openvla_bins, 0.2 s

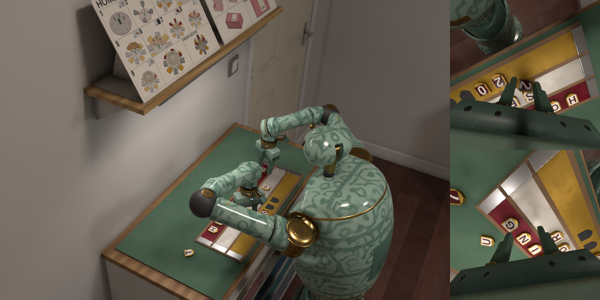R 174 78 2129, -7 82 57, 59 50 -64, 51. L 90 264 1879, 1 88 47, -93 18 -31, 34. Base. Camera 1407, 3 -79 -61

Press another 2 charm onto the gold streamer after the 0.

130 102 162 130 145 137 118 155 109 154 127 178 167 56 128 128 128
